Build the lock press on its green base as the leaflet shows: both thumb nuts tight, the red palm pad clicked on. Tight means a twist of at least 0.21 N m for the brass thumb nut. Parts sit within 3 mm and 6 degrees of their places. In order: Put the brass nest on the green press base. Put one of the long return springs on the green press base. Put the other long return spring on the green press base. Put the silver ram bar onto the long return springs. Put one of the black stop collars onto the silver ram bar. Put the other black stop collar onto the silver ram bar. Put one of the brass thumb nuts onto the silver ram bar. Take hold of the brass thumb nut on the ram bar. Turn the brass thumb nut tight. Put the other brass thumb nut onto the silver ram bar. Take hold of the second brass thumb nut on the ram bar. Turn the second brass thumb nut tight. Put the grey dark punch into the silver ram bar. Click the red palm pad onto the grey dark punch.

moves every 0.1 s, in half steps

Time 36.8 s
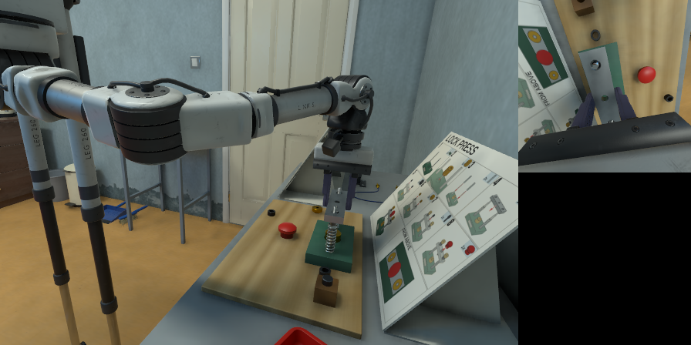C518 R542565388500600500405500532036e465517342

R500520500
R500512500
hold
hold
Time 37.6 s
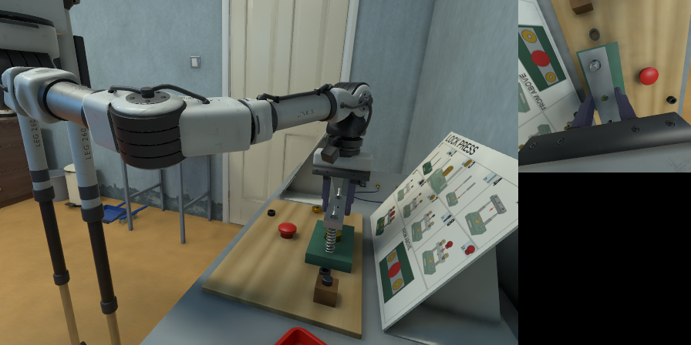C518 R542568388500600500405500533041e464518342

hold
hold
R500488500500498500500
R500470500498494502500e504476502
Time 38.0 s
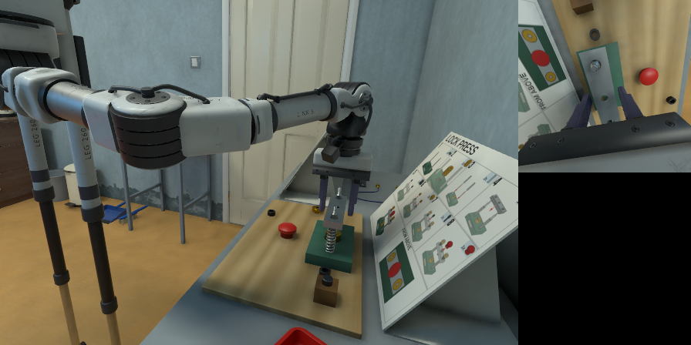C518 R542567388500600500405500532048e464518342

R488460510492480502500e506468502
R467464525482456503500e508468506
R453480539472434503500e508470508
R449498544464422501500e506460506
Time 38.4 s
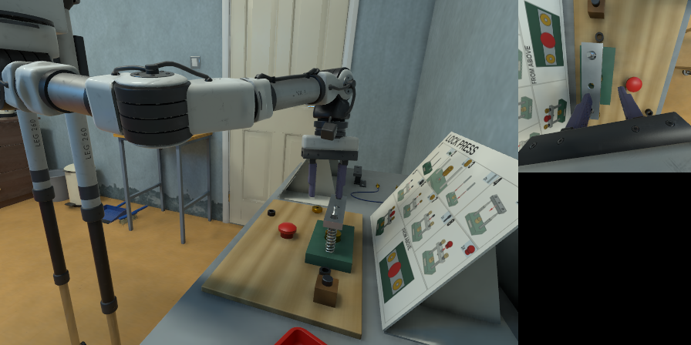C518 R535561393501599485400501496048e466511343

R449512546462416495492e504450502
R451518544464414491500e502460498
R457520545466414485500e498472496
R461524545469414479500e494478490
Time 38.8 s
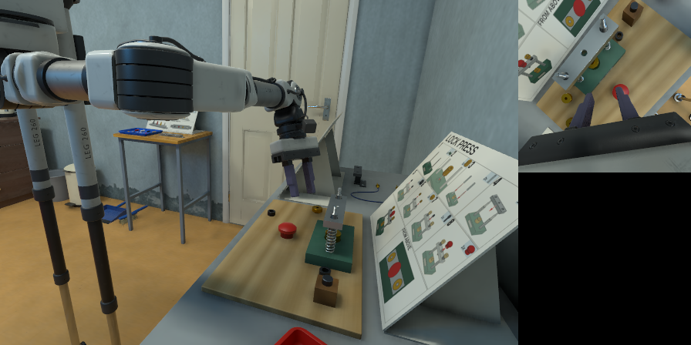C518 R526564403526591467422500438040e466503343

R463526547473414475500e491478484
R464528551479414471500
R464530555483414467500
R462532557489414466500
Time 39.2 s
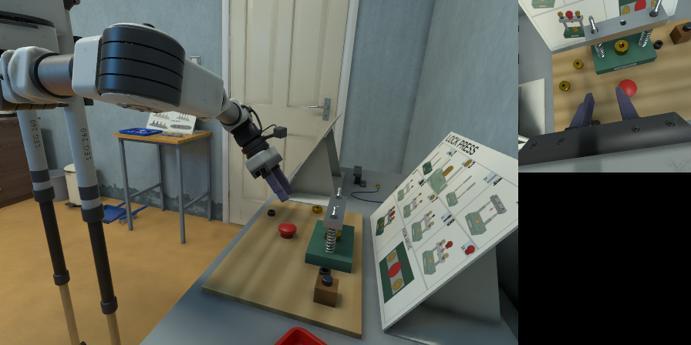C518 R518570414562576483474500404040e464500339

R460538559493416466500
R460542557499424468500
R467540547503438474500
R477534531505456482500
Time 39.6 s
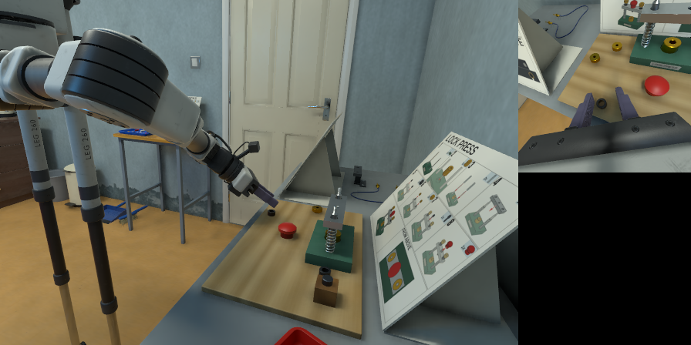C518 R510577424577562515520499402040e459503332

R490524516504474490500
R498512506
hold
R502500500500500500500
hold
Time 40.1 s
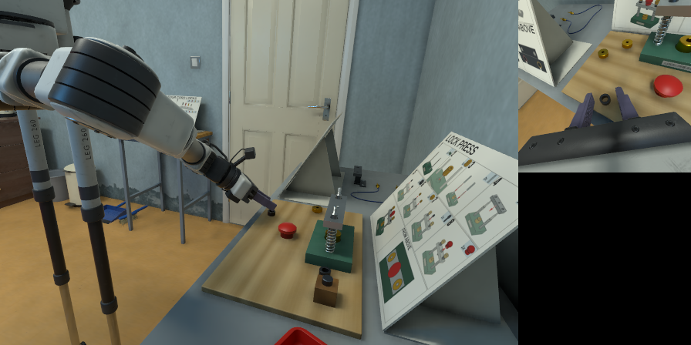C518 R509580427577558525531500405040e457506329

R504508502
R508522508502500500500
R510530510
R510528506e508514510
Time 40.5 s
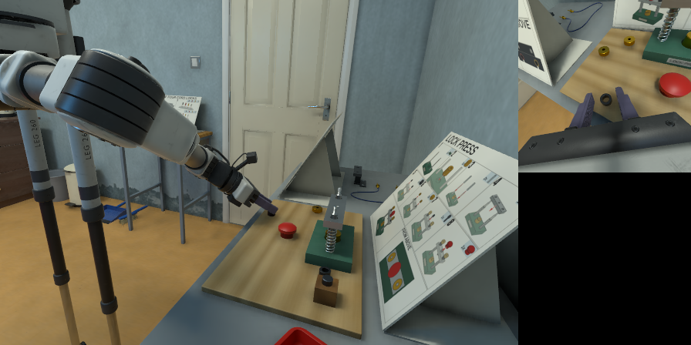C518 R510584428577558526531501405040e458509331

R506518502
R502508500
hold
R500500500
R500500500500500500477
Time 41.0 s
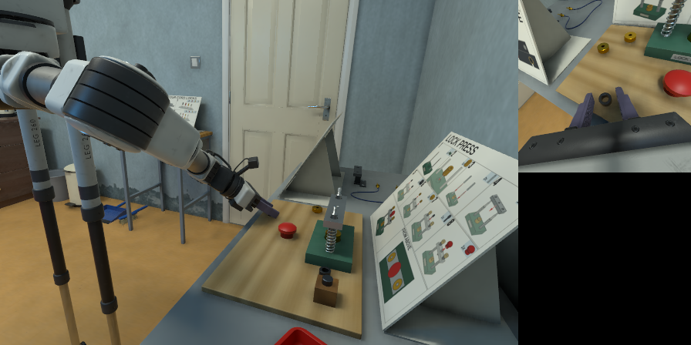C518 R511586428577558526531501405040e459510332

hold
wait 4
R500500500500500500495
hold
hold
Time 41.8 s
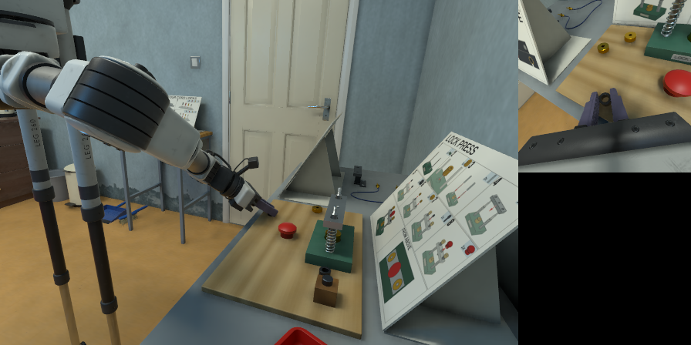C518 R511586428577558526531501405021e459510332

R502480498
R508458492500502500500
R529436477500506500500
R549424460500510500500
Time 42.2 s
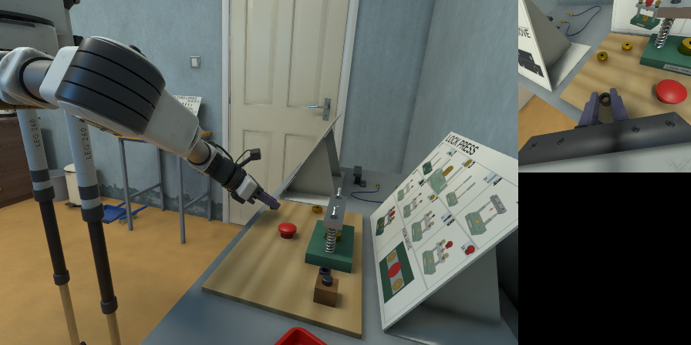C518 R514579426578558524530501404020e458504330

R566418446500514500500
R576418438500516500500
R582420435500516500500
R584426437500516500500
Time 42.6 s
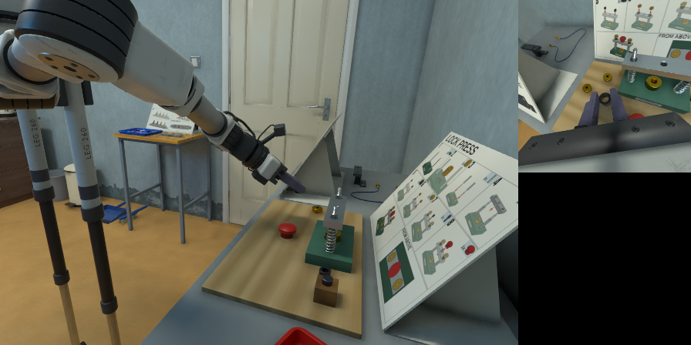C518 R527564415579558517521501402020e453489327

R584436441500514500500
R580448448500512498500
R565472462500510498500
R547492479
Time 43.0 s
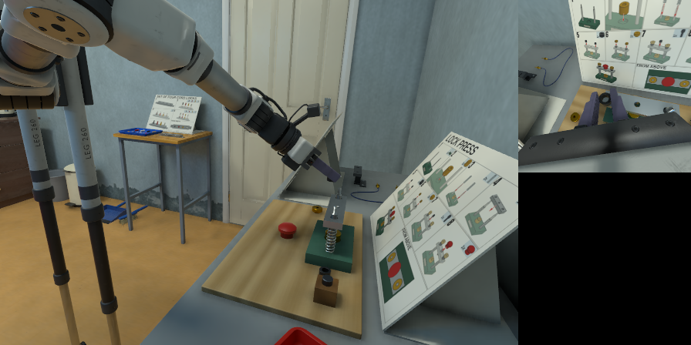C518 R545552403581558509510500401020e452481327

R526502491500502500500
hold
hold
hold
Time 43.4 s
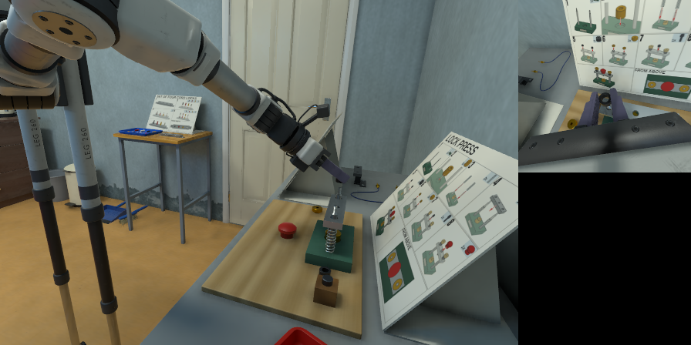C518 R548552401581558508509500400020e453482328

R500510500
R500518498e504506502
R500522498
R500520498
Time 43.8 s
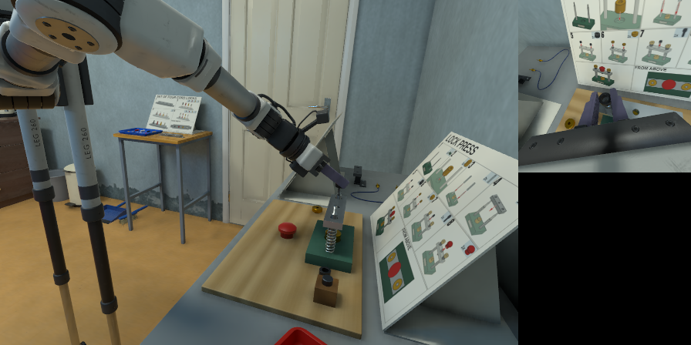C518 R548555401581558508510500400020e453483328

R500520500
R500520500
R500520500
R500520500
